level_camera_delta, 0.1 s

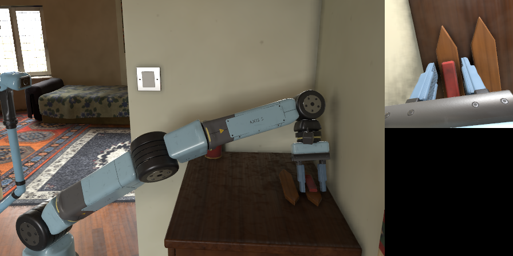R 321 448 903, 4 93 -38, -99 8 11, 43. Camera 467, 0 29 96, 100 1 0

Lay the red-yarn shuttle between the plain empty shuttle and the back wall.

R499487495500500500507
